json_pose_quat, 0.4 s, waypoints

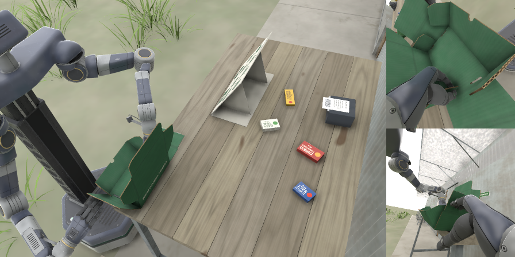R 385 -202 868, -6 94 -33, 34 33 88, 96, tips 15 -11 123, 21 102 125, 4 104 125, -12 105 122, -28 103 103. L 478 121 847, 16 28 -95, -10 96 26, 19, tips 18 -43 123, 19 -55 122, 3 -98 123, -12 -107 122, -28 -105 102. Base. Camera 1052 -436 1922, -35 54 -76, 89 45 -9
{"right": {"position": [0.385, -0.202, 0.868], "rotation": [0.121, -0.125, -0.807, -0.564], "gripper": 0.096, "thumb": [0.015, -0.011, 0.123], "index": [0.021, 0.102, 0.125], "middle": [0.004, 0.104, 0.125], "ring": [-0.012, 0.105, 0.122], "little": [-0.028, 0.103, 0.103]}, "left": {"position": [0.478, 0.121, 0.847], "rotation": [0.085, -0.039, 0.986, 0.137], "gripper": 0.019, "thumb": [0.018, -0.043, 0.123], "index": [0.019, -0.055, 0.122], "middle": [0.003, -0.098, 0.123], "ring": [-0.012, -0.107, 0.122], "little": [-0.028, -0.105, 0.102]}, "base": [0.000, 0.000, 0.000]}

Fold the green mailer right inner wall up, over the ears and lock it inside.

{"right": {"position": [0.375, -0.162, 0.878], "rotation": [0.238, -0.128, -0.736, -0.620], "index": [0.021, 0.106, 0.124], "middle": [0.004, 0.105, 0.125]}, "left": {"position": [0.479, 0.127, 0.834], "rotation": [0.074, -0.036, 0.984, 0.157], "gripper": 0.005, "thumb": [0.019, -0.063, 0.113], "index": [0.020, -0.044, 0.118], "middle": [0.004, -0.108, 0.124]}}
